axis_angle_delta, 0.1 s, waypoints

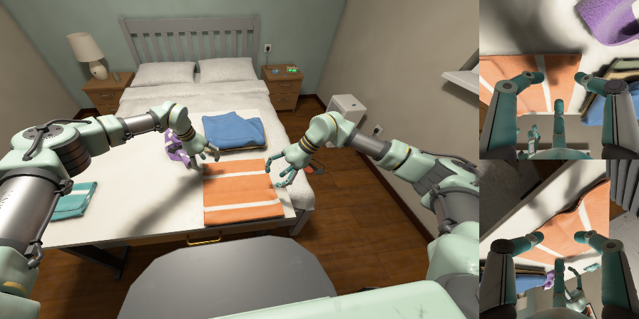R 470 -202 909, -2 49 -87, -42 79 45, 56, tips 0 -36 146, 31 18 147, -31 18 147. L 592 50 891, 0 -31 -95, 87 47 -15, 56, tips 0 36 146, 31 -18 147, -31 -18 146. Base. Head -8 48. Camera 105 -13 1434, 66 -9 -75, -14 -99 0

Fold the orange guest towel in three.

right position: 5.2 0.9 0.0; rotation: -0.31 -0.42 0.85 16.4; gripper: 5.7; thumb: 0.0 -0.1 0.0; index: 0.0 0.0 0.0; middle: -0.1 0.0 0.0
left position: 0.0 0.1 0.0; gripper: 5.6; thumb: 0.0 0.0 0.0; index: 0.0 0.0 -0.1; middle: 0.0 0.0 0.0
base: 0.0 0.0 0.0
head: -0.1 0.0
